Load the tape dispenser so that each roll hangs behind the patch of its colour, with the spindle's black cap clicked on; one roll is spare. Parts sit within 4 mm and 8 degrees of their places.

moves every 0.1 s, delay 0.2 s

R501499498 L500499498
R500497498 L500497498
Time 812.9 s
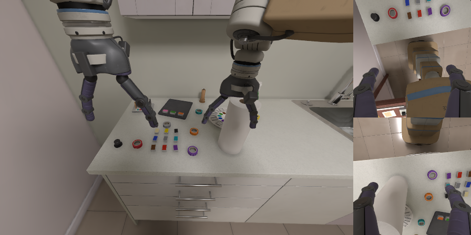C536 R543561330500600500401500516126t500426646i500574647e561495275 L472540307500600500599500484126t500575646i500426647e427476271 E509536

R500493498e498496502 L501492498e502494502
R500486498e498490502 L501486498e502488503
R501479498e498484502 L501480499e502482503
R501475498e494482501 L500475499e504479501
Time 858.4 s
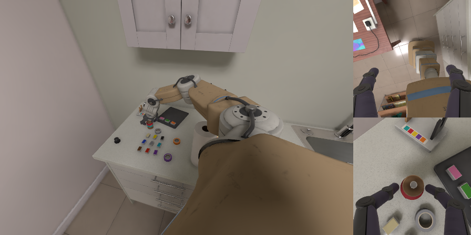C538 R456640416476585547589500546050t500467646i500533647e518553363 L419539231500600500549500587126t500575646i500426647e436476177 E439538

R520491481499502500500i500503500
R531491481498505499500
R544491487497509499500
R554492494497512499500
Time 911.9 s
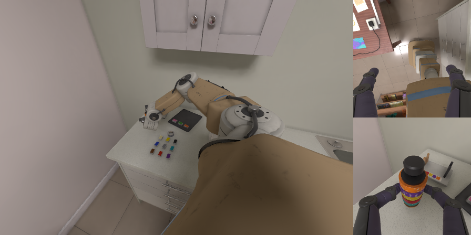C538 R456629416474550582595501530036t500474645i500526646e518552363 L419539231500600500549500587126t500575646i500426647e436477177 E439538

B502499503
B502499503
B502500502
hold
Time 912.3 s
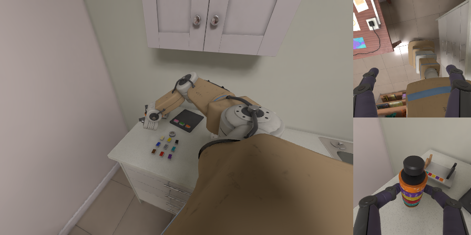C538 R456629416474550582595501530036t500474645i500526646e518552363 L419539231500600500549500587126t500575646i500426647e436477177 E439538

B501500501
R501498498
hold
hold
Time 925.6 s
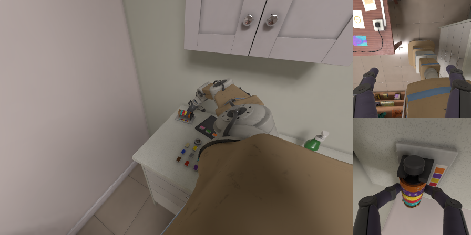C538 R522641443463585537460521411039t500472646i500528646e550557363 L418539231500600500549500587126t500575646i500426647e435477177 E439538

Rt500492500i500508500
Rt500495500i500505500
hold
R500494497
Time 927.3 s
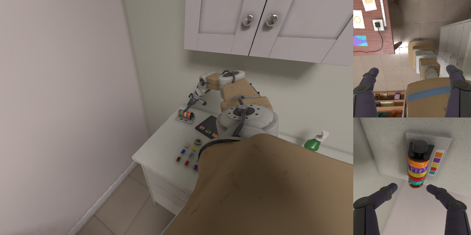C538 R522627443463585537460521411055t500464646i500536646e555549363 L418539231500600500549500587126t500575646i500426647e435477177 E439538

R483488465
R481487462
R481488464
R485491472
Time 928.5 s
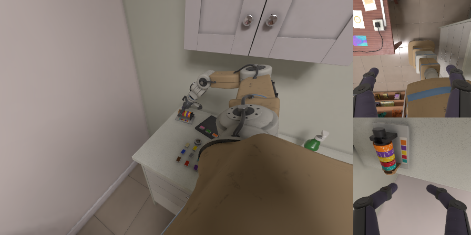C538 R510620422464585537459521411055t500464646i500536646e571542357 L418539231500600500549500587126t500575646i500426647e435477177 E439538

hold
hold
hold
hold
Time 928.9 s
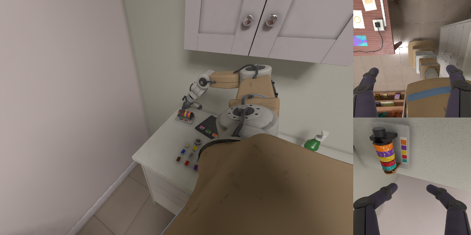C538 R510620422464585537459521411055t500464646i500536646e571542357 L418539231500600500549500587126t500575646i500426647e435477177 E439538

done
